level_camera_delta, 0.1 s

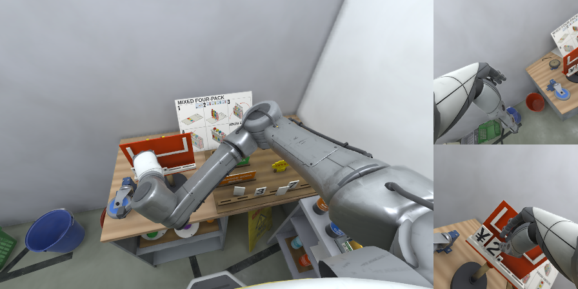R -232 512 345, -14 87 47, -42 -48 77, 10, tips 17 38 134, 25 66 136, 6 63 136, -11 61 131. L -591 194 167, 0 100 0, 21 0 -98, 104, tips 9 10 133, 25 -112 135, 7 -113 135, -11 -113 131. Base. Head -12 48. Camera 1608, 0 75 67, 100 0 0

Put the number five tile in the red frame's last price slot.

R503495491500500500501t500499501i500500500m500501500r500505500 L500500500500500500500 B500500500
